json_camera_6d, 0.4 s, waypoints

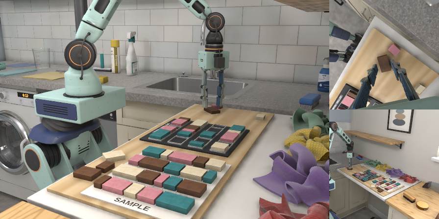R 175 -31 1159, 1 97 26, 93 -10 35, 47. Base. Camera 325, 0 -96 -26
{"arm": {"position": [0.175, -0.031, 1.159], "rotation": [-0.368, -0.239, 0.899, 0.930, -0.100, 0.354], "gripper": 0.047}, "base": [0.000, 0.000, 0.000]}

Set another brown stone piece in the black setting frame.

{"arm": {"position": [0.174, -0.017, 1.162], "rotation": [-0.367, -0.239, 0.899, 0.930, -0.099, 0.353], "gripper": 0.047}, "base": [0.000, 0.000, 0.000]}
